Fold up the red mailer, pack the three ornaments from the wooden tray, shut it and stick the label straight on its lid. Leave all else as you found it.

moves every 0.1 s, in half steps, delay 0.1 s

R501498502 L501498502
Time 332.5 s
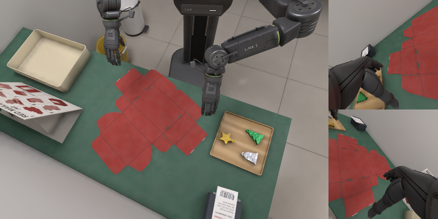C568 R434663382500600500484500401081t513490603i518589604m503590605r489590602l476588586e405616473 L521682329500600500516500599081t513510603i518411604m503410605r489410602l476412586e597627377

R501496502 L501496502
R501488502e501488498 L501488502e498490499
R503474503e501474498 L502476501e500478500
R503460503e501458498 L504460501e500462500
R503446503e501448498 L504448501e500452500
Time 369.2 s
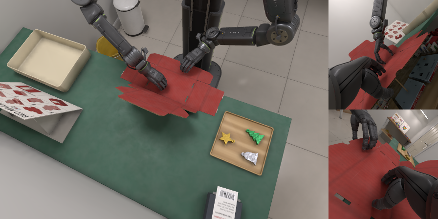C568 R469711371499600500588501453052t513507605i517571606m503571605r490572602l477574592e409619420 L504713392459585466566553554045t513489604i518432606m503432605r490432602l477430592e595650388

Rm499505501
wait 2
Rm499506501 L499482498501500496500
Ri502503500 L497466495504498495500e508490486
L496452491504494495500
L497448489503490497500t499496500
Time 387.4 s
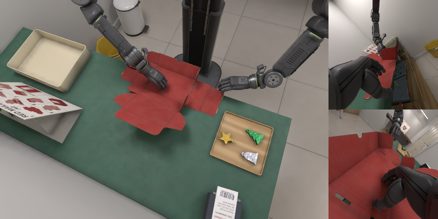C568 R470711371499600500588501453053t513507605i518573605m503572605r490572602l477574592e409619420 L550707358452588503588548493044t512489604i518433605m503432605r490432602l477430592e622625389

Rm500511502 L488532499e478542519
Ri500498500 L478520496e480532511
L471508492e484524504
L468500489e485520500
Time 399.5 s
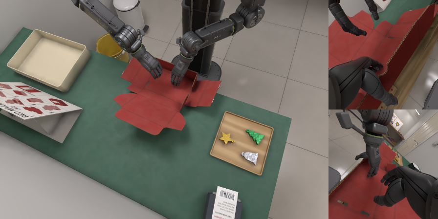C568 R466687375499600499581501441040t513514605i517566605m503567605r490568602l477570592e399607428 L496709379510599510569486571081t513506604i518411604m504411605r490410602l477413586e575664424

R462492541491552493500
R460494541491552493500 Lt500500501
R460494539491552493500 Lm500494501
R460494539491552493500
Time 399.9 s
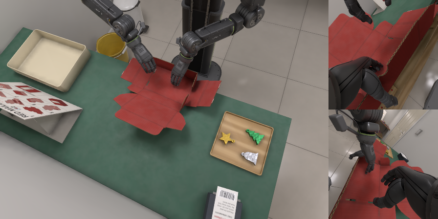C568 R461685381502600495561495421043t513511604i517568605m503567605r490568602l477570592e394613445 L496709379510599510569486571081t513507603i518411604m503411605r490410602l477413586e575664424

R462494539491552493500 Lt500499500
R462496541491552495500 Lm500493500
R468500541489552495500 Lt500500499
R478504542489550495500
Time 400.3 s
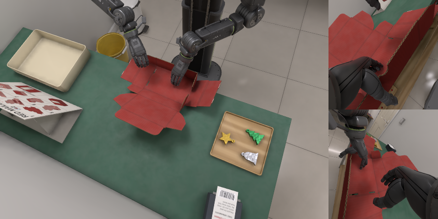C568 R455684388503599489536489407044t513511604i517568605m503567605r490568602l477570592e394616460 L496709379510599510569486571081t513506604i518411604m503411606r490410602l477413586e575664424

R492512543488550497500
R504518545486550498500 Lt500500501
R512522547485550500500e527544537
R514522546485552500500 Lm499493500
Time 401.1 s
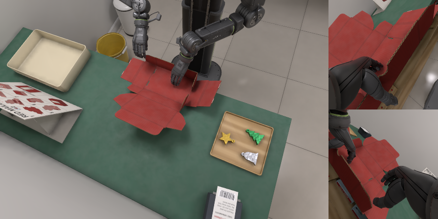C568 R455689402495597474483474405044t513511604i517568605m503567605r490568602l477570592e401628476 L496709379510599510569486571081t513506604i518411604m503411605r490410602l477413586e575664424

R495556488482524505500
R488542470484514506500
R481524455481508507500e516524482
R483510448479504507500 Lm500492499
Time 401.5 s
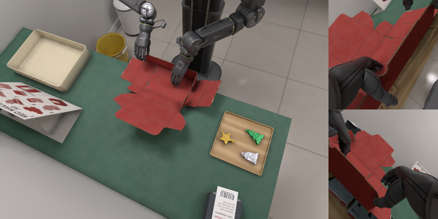C568 R454697401489593466471464411044t513511604i517568605m503567605r490568602l477570592e407636477 L496709379510599509569486571081t513506603i518411604m503410606r490410602l477413586e575664424

R491500443475500508500
R502496440475500508500
R515496440479500507500 Lt500503500
R524498442486500504500 Lt500504500
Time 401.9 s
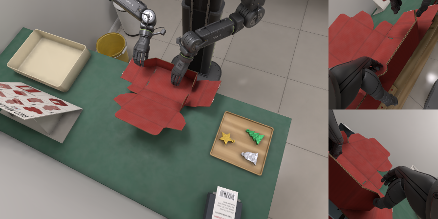C568 R453697392485588454472452417045t512510604i517568605m503567605r490568602l477570592e409640473 L496709379510599510569486571081t513506604i518411604m503410605r490410602l477413586e575664424

R532500447495500503500
R539500451502500501500t502502500 Lt500502500
R547500457509500498500
R553502465514500496500
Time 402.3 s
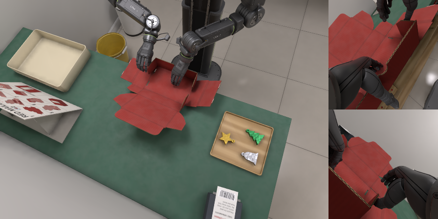C568 R458697384484586452473449418045t511510604i517568605m503567605r490568602l477570592e414645468 L496709379510599510569486571081t513511603i518411604m503410605r490410602l477413586e575664424

R555504474523500492500e540534476
R557508483532500488500t503502501e544534483 Lt499500500
R552508494537500487500e543532493
R545508502537500487500e541528501
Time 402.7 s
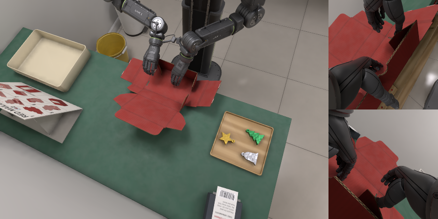C568 R466698381487592463471461413042t512512605i517568605m503567605r490568602l477570592e420650464 L496709379510599510569486571081t513511603i518411604m503410605r490410602l477413586e575664424

R537508508534500489500t502499500e542526507
R535504510532502488500e544528506
R529502508529504492500t501498500e545526504 Lt500499500
R524498505522506494500t500497500e541524503
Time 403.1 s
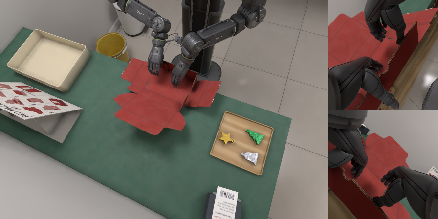C568 R472700383494597478472477407041t513514605i517568605m503567605r490568602l477570592e425654465 L496709379508599513571485569081t513512603i518411604m502410605r490410602l477413586e576664423

R512498501515508500500e538520504 Lt499498500
R503498497505510504500t501494500e535518510 Lm502495500
R486494490489512509500t501493499e529514523 Lm503496500
R469490483473512513500t501493499e519506530 Lt498498500
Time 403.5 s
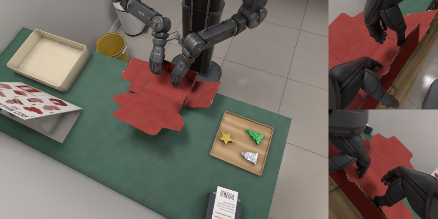C568 R473699383497598481473481406041t513514605i517568605m503567605r490568602l477570592e428655468 L496709379507599513571486569081t513510603i518411604m502408605r490410602l477413586e577664423

R454488485464512517500t501494499e507498535 Lm503497501
R446488491460510518500t500496500e494490538 Lt499498500
R449478504462506516500 Lt500498501
R454466514467502514500t500499500 Lt501498501m501498501
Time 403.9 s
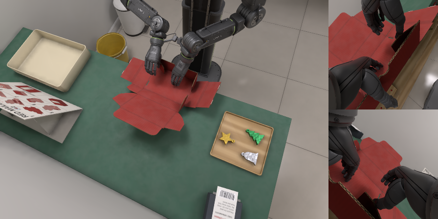C568 R467697381489592463471462412047t513508604i517568605m503567605r490568602l477570592e429655473 L496709379509599510569486571081t512508603i518411604m504408605r490410602l477413586e575664424

R464444523476500510500 Lt501497501
R476428527t500502500 Lt501496501m501498501
R486440521t499503501 Lm501499501
Lt501500500
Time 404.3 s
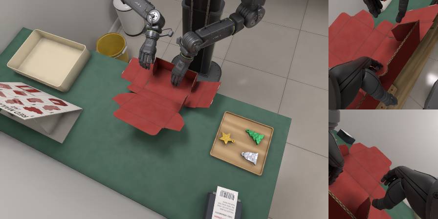C568 R462688384484587452473450418047t513508604i517568605m503567605r490568602l477570592e425651479 L496709379510599510569486571081t512506604i518411604m504408605r490410602l477413586e575664424

Rt499502500
R498496499 Lm500500502
hold
Lt501500500m500500502
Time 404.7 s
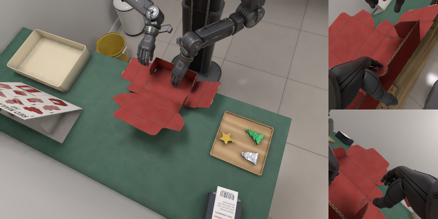C568 R461685385484586452473449418044t512511604i517568605m503567605r490568602l477570592e423649481 L496709379510599510569486571081t513506604i518411604m504409605r490410602l477413586e575664424

Lm500500502
hold
R499502496 Lm500501502
R498504493
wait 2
R499502496 Lm500501501
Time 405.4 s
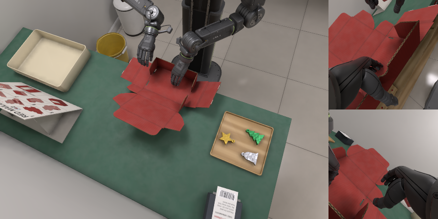C568 R461685385484586452473449418044t512511604i517568605m503567605r490568602l477570592e423650481 L496709379510599509569486571081t514507604i518411604m504409605r490410602l477413586e575664424

hold
hold
Lm500502502
hold
Lt499500500
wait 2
Lm500503502
hold
R488500492504498499500
R457502482518490497500
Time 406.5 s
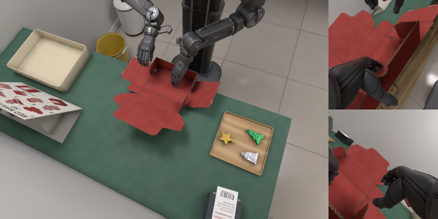C568 R461685385484586452473449418044t512511604i517568605m503567605r490568602l477570592e423650481 L496709379510599509569486571081t513507603i518411604m503409605r490410602l477413586e575664424

R425502471528480495500
R402500464537474494500
R392498462540472492500 Lt501499500m500504502
R389498461541472493500
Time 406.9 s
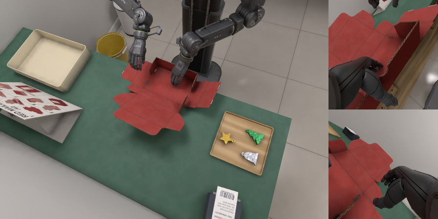C568 R450686381490593464481463409044t512511604i517568605m503567605r490568602l477570592e414643477 L496709379510599509569486571081t513507603i518411604m503410605r490410602l477413586e575664424

R390500457541470493500
R393504451537470494500
R400514441529468494500
R412532430518464495500e469452427
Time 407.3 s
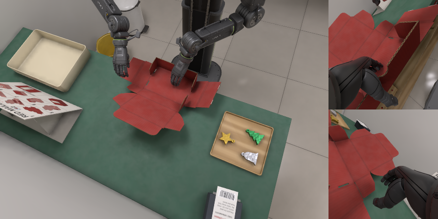C568 R433688375497599484496484401044t512511604i517568605m503567605r490568602l477570592e401629470 L496710379510599509569486571081t513507603i518411604m503410605r490410602l477413586e575664424

R433548427509466496500
R462562442502474499500
R489572464
R508578479498492499500
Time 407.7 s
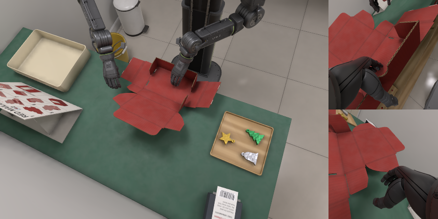C568 R423696365502599490513490401044t512511604i517568605m503567605r490568602l477570592e397624458 L496710379510599509569486571081t513507603i518411604m503411605r490410602l477413586e575664424

R519572493498494501500
R527552508498494501500 Lt500499500
R533526522496494501500
R536504533496494499500
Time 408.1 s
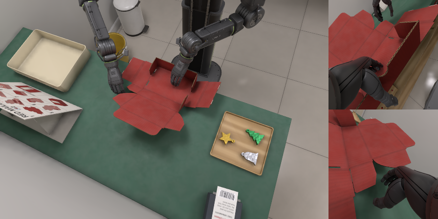C568 R425706364502599489517489402044t512511604i517568605m503567605r490568602l477570592e401629454 L496710379510599510569486571081t513506603i518411604m503411605r490410602l477413586e575664424

R538492542496494499500
R537486546496496499500
R537486548496498499500
R538486550496498499500
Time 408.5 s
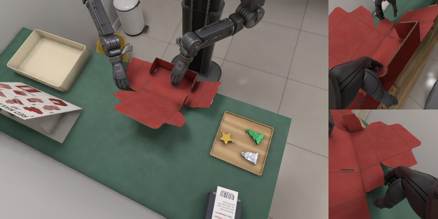C568 R431705370503599486519486403045t512511604i516570605m503567605r490568602l477570592e401631460 L496709379510599510569486571081t513506603i518411604m503411605r490410602l477413586e575664424

R538486548496500499500i502498500
R543482541494502498500i502498500
R547482532494504498500
R552480521494508498500i501499500
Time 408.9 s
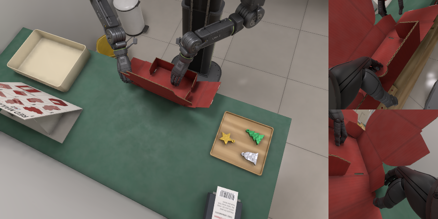C568 R437702378503599484519483403044t512511604i518567605m503567605r490568602l477570592e402632468 L496710379510599510569486571081t513506603i518411604m503411605r490410602l477413586e575664424

R556480509494514500500
R559482498492522500500 Lm500502503
R560484488492528500500 Lt499500500
R555488476492530500500i500501500
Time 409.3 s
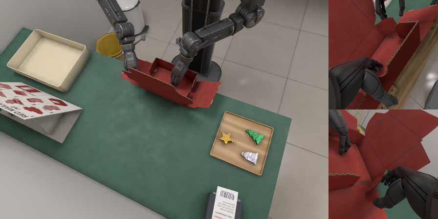C568 R445699379502598480511480403043t512511604i518566605m503567605r490568602l477570592e407637473 L496709379510599509569486571081t513506603i518411604m503410605r490410602l477413586e575664424

R551492466494532500500e565564489
R547496459496534501500i500502500
R540498459496530501500
Lm500502501
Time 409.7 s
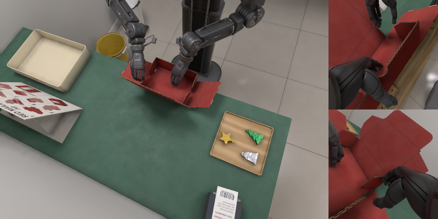C568 R453698374499597476494476403044t512511604i518566605m503567605r490568602l477570592e417647472 L496709379510599509569486571081t513507603i518411604m503410606r490410602l477413586e575664424

R515500483498512499500 Lt501500500
R507500491500504500500i500502500
hold
hold
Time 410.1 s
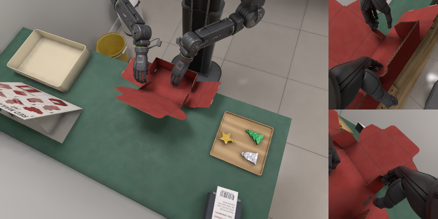C568 R455698372497597476487476404044t512511604i518568605m503567605r490568602l477570592e423652470 L496709379510599509569486571081t513507603i518411604m503410605r490410602l477413586e575664424

Lm500503502
hold
hold
R502500499i501500500
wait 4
